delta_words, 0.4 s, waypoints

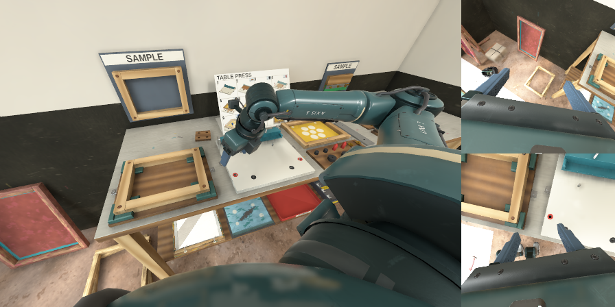R 12 337 376, -24 93 26, 74 1 68, 75. L -515 184 -97, -54 65 53, 75 9 66, 110. Base. Head -37 41. Camera 504, 0 66 75, 100 0 0

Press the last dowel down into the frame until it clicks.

R right 23 up 13 away 3 tipaway 0 open 5 L right 0 B501500500 E504500
